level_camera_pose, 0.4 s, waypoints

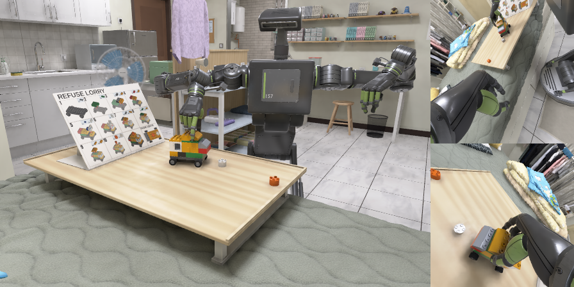R -73 303 1111, -1 100 -1, -21 -2 -98, 46, tips 15 5 125, 15 88 126, 6 44 64, -10 43 56, -22 42 51. L 585 220 1161, 1 100 1, 95 -1 31, 8, tips 15 -31 125, 15 -63 125, 6 -44 75, -10 -40 66, -22 -39 59. Base. Camera 529, 0 29 96, 100 0 0
R482576528499600499479498402046t500500500i500500500m500500500r500500500l500500500 L646555540501600501595499531008t500500500i500500500m500500500r500500500l500500500 B500500500

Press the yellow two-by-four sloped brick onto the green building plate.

R482573528499600498479498402052t500495500i500505500m500499510r500499508l501497509 L635557528501600501600499500008i500501500l500500499
